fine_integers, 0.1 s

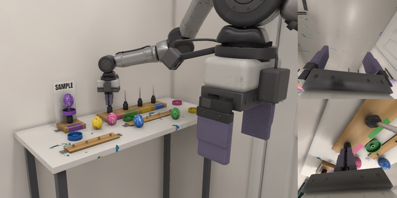R 306 -645 78, 0 0 -100, -89 45 0, 5. L 422 254 262, 1 -1 -100, -96 -29 -1, 94. Base. Camera 665 493 396, -43 -87 -25, -90 44 0
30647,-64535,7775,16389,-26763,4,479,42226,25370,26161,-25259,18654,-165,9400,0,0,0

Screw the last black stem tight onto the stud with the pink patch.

30749,-64495,7775,13378,-28388,-2,0,42259,25394,26183,-25255,18654,-167,9400,-7,14,-1
